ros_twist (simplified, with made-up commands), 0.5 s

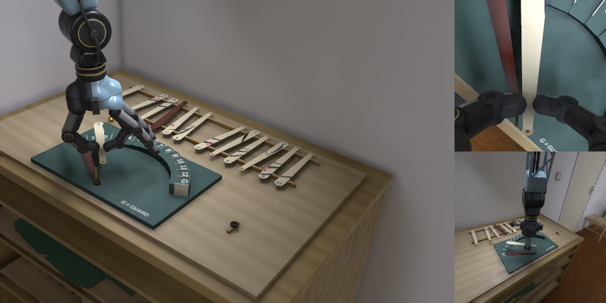R 563 -12 856, 5 -5 -100, 79 -61 7, 6, tips 0 -16 158, 30 111 168, 0 13 160, -30 111 167. Camera -65 -796 1472, 69 49 -52, 61 -79 7

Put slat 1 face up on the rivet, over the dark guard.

twist: {linear: {x: -0.022, y: 0.017, z: -0.009}, angular: {x: -0.02, y: 0.01, z: 0.00}}
gripper: {position: 0.000}
thumb: {thumb_x: 0.000, thumb_y: 0.000, thumb_z: 0.000}
index: {index_x: 0.000, index_y: 0.000, index_z: 0.000}
middle: {middle_x: 0.000, middle_y: 0.000, middle_z: 0.000}
ring: {ring_x: 0.000, ring_y: 0.000, ring_z: 0.000}
